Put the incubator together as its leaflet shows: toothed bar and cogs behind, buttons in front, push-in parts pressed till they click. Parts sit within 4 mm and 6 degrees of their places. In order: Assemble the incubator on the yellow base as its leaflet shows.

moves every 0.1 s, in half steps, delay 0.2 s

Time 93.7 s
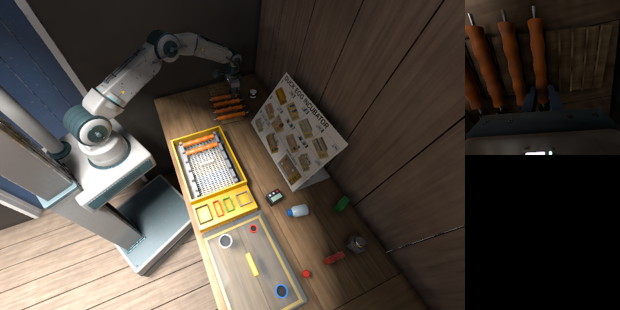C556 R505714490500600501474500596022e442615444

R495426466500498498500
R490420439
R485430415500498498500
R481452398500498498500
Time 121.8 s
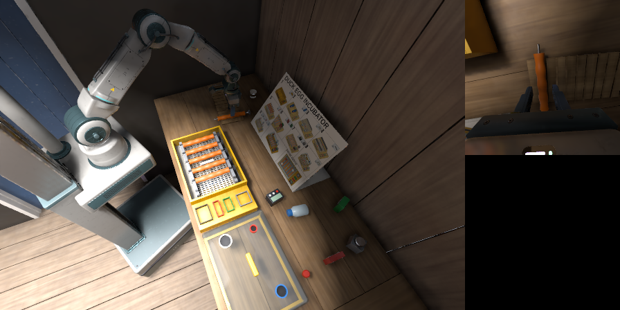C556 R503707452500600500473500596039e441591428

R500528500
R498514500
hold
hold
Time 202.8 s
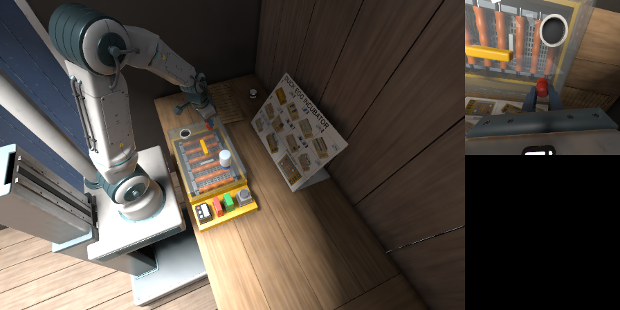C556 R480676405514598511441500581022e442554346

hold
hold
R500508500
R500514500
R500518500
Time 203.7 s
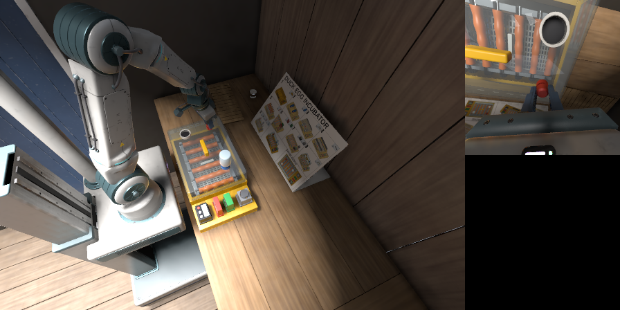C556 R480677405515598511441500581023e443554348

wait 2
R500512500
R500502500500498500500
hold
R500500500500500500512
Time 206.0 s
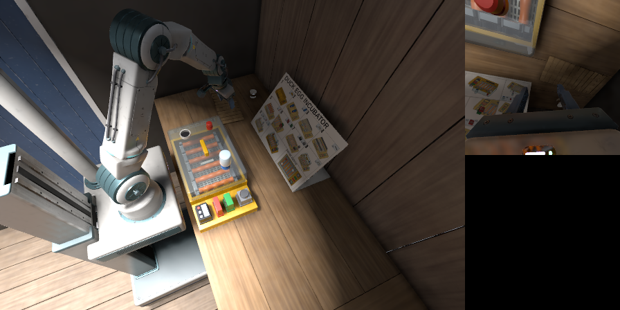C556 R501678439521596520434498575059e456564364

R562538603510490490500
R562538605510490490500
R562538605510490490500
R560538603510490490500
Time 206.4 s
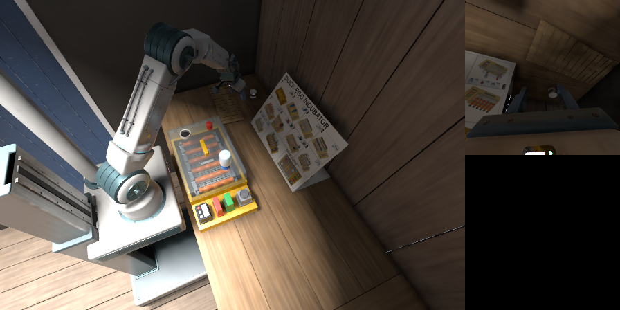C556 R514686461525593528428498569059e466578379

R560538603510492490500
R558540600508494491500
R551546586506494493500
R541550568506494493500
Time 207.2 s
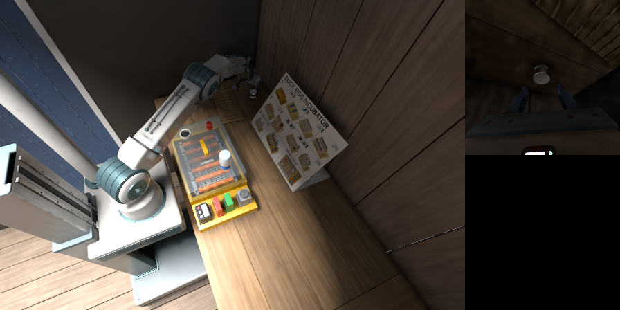C556 R534704495531587538422500562059e478618400

hold
R500500500
hold
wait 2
R502520500
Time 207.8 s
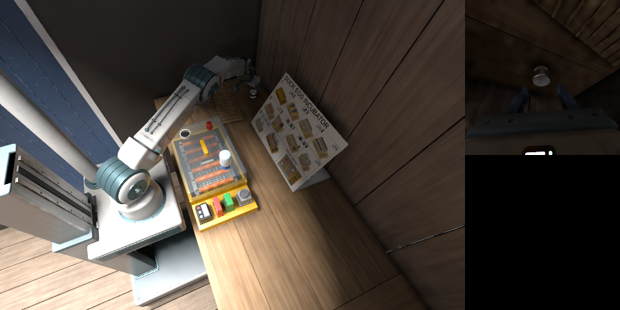C556 R534705495531587539422500562059e478620401

R504540501
R502544500
R500528502
R500514500
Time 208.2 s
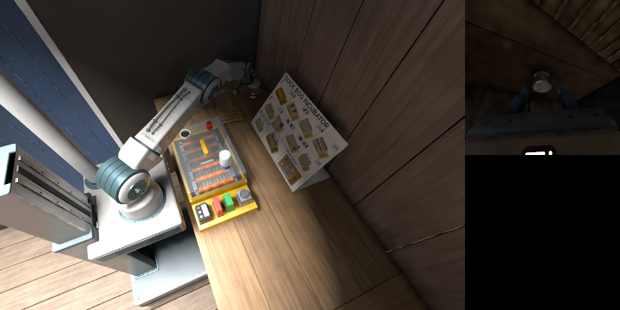C556 R534711495531587539422500562059e478623401

hold
hold
R498500500500500500474
hold
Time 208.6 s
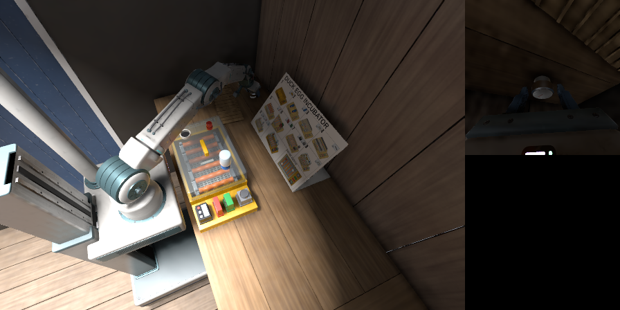C556 R535713495531587539422500562059e478626402

hold
hold
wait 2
R500480500
R497458495
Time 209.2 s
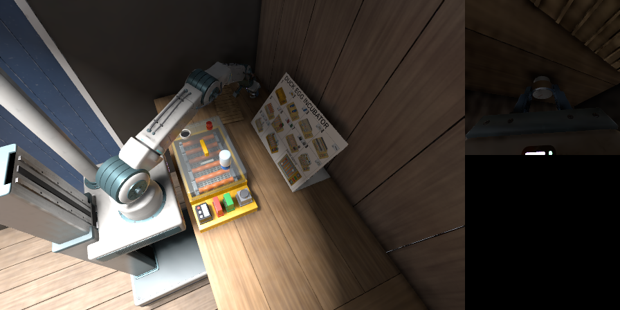C556 R534713495531587539422500562042e478626402

R477430481500496500500
R456416464500492500500
R435420449498490500500
R420438436498488502500
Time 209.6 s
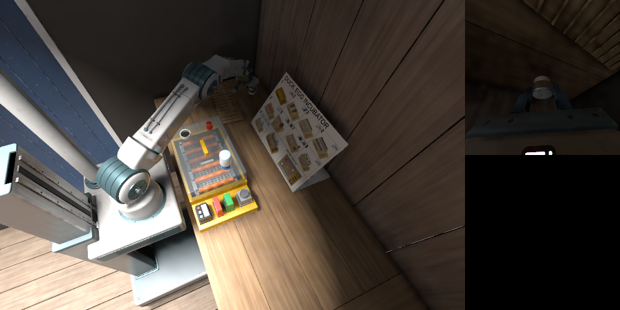C556 R531703493531587540420500561042e477617400

R412452432498488502500
R411456428498488502500e465406445
R411460430498486502500e463414443
R411460430498486502500e459420444
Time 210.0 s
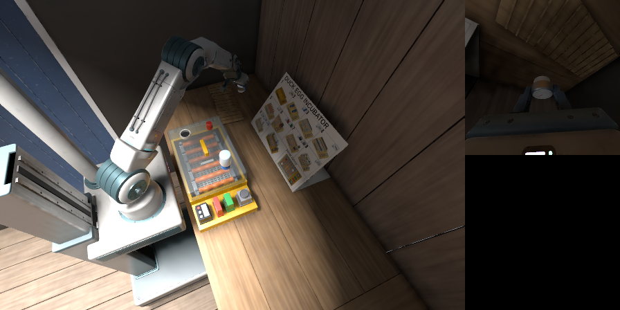C556 R514690479527587541416501554042e470592390

R409458430500486502500
R409458430500486502500
R411458428500486502500
R409460430498486500500
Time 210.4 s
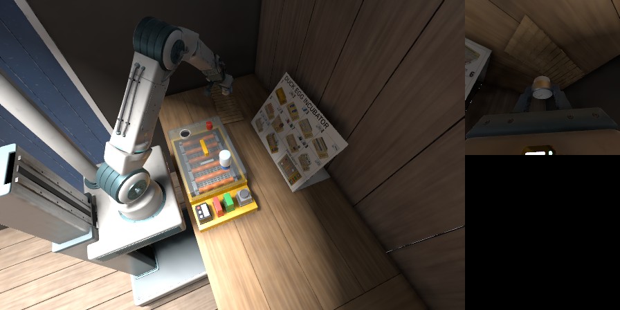C556 R495681464523587544411500545042e461574378

R411460430498486500500
R409458430500486502500
R411458430500486502500
R411458430500486500500
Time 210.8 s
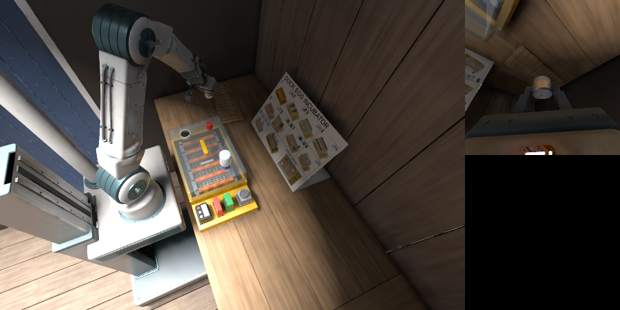C556 R476672449518587546407501536042e449561364

R409460430500486500500
R411462430500488500500
R421476436500490500500
R433496449
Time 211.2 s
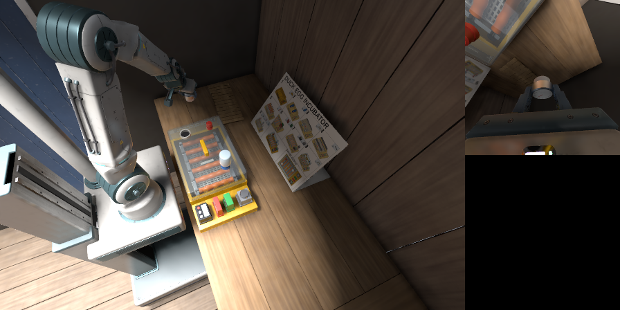C556 R457664434514587548404500527042e438553346

R457514470500496502500
R480522490
R496516499
hold
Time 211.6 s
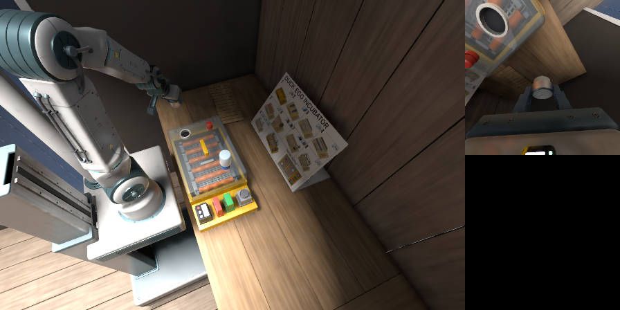C556 R445663425511587548403500523042e427550335

R498500500
hold
hold
B500500499
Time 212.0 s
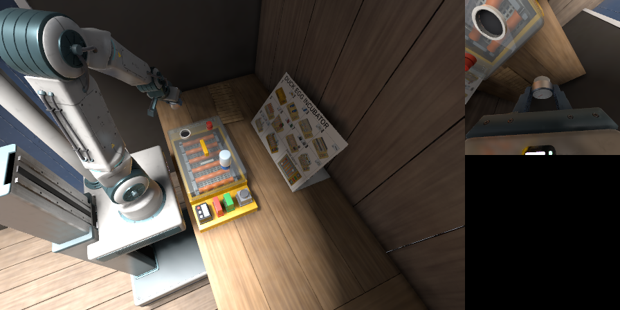C556 R445665425511587548403500522042e428550337

B496500492
B489500478
B481501460
R500498498 B474501446
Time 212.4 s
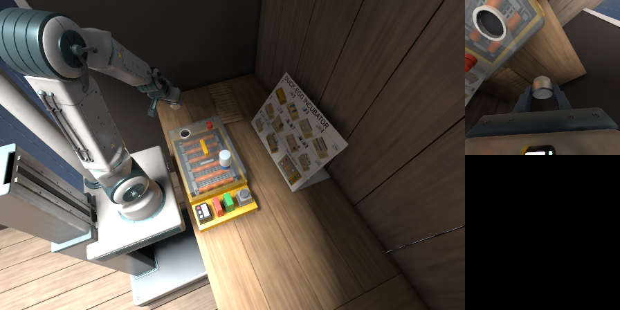C556 R445665424512587548403500524042e428550336

R502500498 B470502437
B467502432
B465502429
B466502432
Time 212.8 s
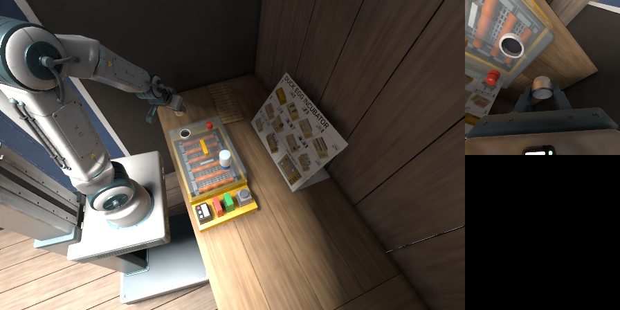C556 R451665413520587545408500540042e420550331

B469502436
B474502446
B480501460
B488501477
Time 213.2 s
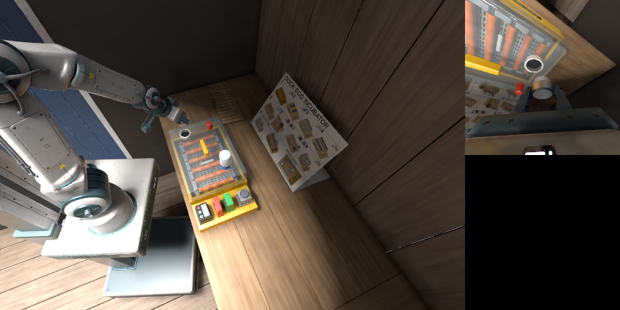C556 R456665399528587541418500557042e409550324

hold
R500500502
hold
hold
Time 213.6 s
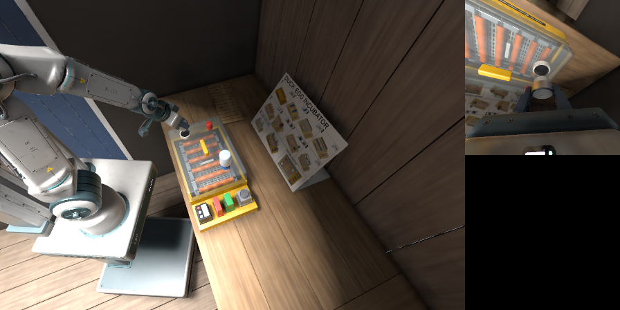C556 R456665395531587539422500562042e403550322

hold
hold
R502516498
R502534498
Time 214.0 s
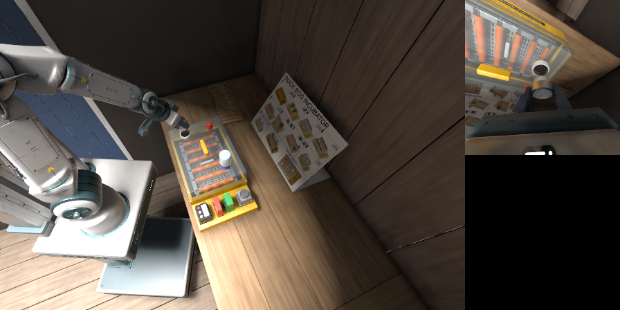C556 R456665395531587539421500562042e404550322

R502536498
R500520500
hold
hold
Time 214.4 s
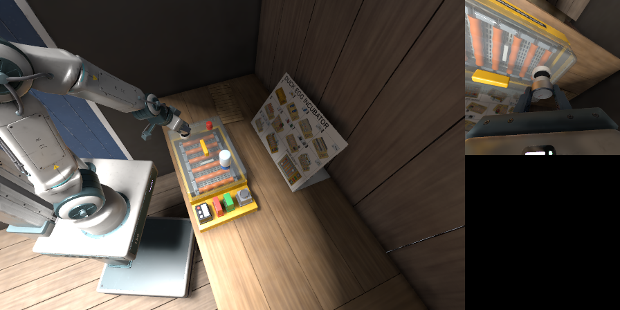C556 R457671395530587539421500562042e408551326

hold
hold
R500502500
R500506500
R498510500
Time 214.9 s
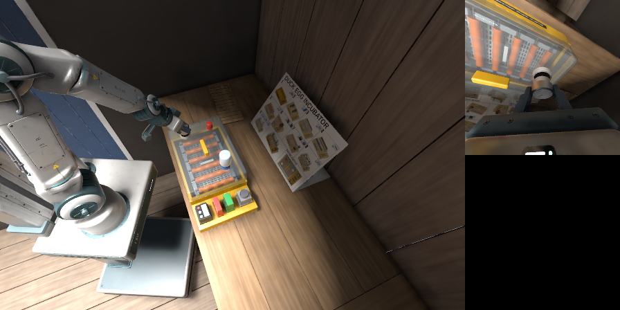C556 R457671395531587539421500562042e408551327

R498512498
R500512498e487502524
R500512500e482504529
R500512500e480504528
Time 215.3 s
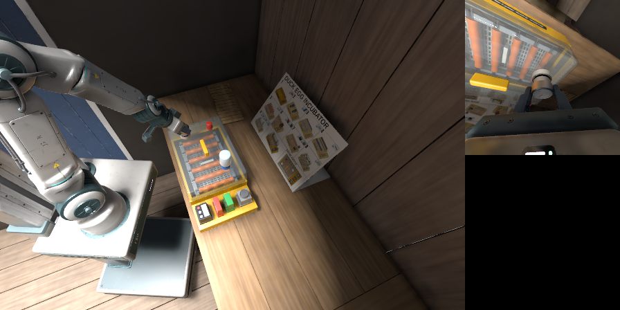C556 R456673395530587539421500562042e408552329

R500512498e484504525
R498510498500502500500e489504522
R500510498e492504519
hold
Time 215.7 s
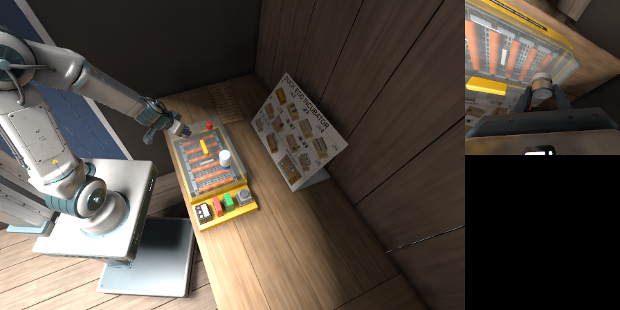C556 R457675395531587539421500562042e405552335

hold
hold
hold
hold
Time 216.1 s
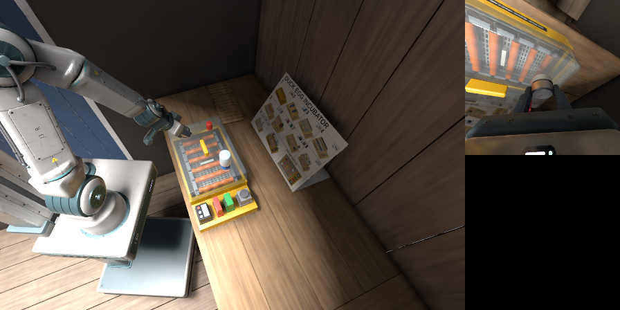C556 R457676395531586539422500562042e404553337

R500500500500500500500
hold
hold
hold
R500500500500500500512
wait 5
R500496500
R498490500
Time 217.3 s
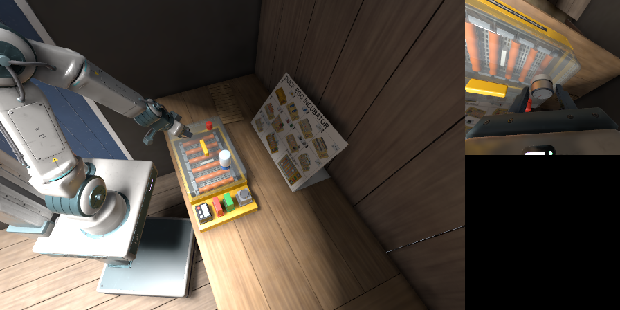C556 R456676395531586539422500562054e404553337

R500486500
R500488500e516496475
R500490500e520496474
R502488500e516496473
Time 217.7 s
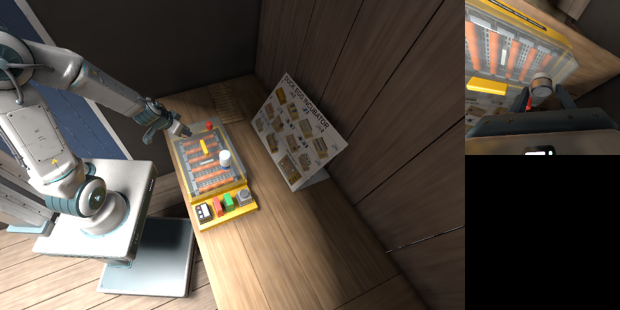C556 R456675395531586540422500562054e404552334

R502484500e512496474
R500484498e509498475
R498484498498500502500e505498477
R498484500e500498480
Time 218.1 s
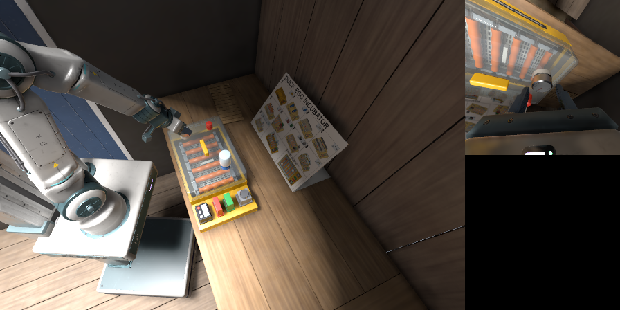C556 R457672395531586539422500563054e408552328

R500484500
R500484500500500502500
R498484500498500502500
R500484500498500502500
